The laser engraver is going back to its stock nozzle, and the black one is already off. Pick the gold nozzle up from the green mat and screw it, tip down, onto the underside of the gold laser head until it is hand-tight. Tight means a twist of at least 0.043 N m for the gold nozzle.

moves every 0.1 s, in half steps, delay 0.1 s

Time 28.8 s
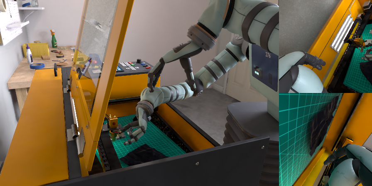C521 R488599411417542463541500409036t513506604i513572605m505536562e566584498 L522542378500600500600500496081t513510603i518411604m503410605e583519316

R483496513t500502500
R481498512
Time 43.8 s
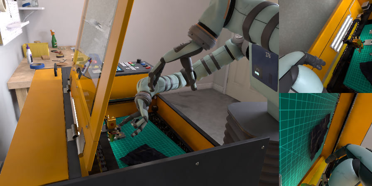C521 R494595422426552456552501414055t513494604i512585605m506536562e561576514 L522542378500600500600500496081t513510603i518411604m503410605e583519316

R530470505500504496500t500496499
R525476506502504497500
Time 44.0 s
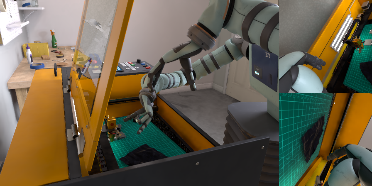C521 R496592422427553457550500414060t513490603i513589604m506536562e561576516 L522542378500600500600500496081t513510603i518411604m503410605e583519316

R518480504
R512486503500502500500
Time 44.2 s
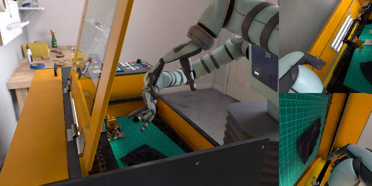C521 R499590423426554459549501413061t513490603i513590604m506536562e561575518 L522542378500600500600500496081t513510603i518411604m503410605e583519316

hold
hold
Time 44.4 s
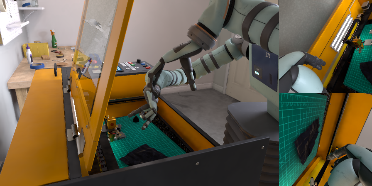C521 R499589423426554460548501413061t513490603i513590604m506536562e561575518 L522542378500600500600500496081t513510603i518411604m503410605e583519316

R502496501
hold
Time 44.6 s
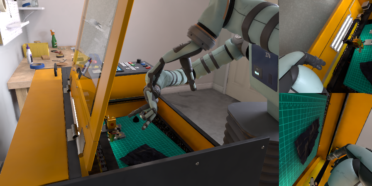C521 R499589423426554459548501413061t513490603i513590604m506536562e561575518 L522542378500600500600500496081t513510603i518411604m503410605e583519316

hold
hold
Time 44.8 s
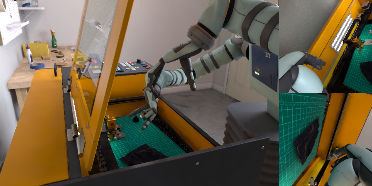C521 R499589423426554459549501413061t513490603i513590604m506536562e561575518 L522542378500600500600500496081t513510603i518411604m503410605e583519316

hold
hold
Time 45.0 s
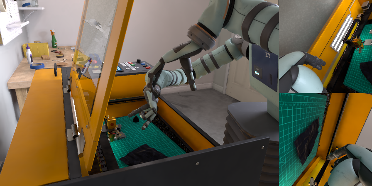C521 R499589423426554459549501413061t513490603i513590604m506536562e561575518 L522542378500600500600500496081t513510603i518411604m503410605e583519316

hold
hold
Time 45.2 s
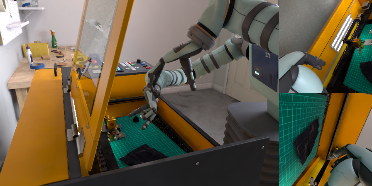C521 R499589423426554459549501413061t513490603i513590604m506536562e561575518 L522542378500600500600500496081t513510603i518411604m503410605e583519316

done
